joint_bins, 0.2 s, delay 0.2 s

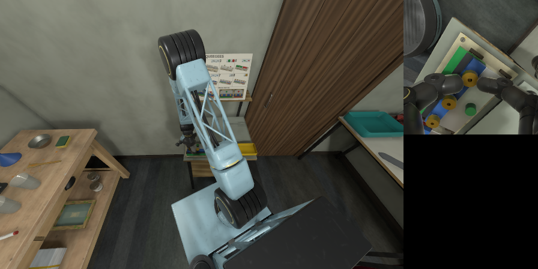R joints -6 43 -6 126 20 13 -26, 561 8 49, -1 0 -100, 99 15 -1, 17, tips 0 -22 158, 30 96 176, 0 18 160, -30 99 175. Torso joints 611. Camera 9 170 936, 57 -27 -78, -43 -90 0

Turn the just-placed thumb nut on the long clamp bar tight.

113 130 111 128 167 134 163 4 128 128 128 128 128 128 128 128 128 128 128 128 128
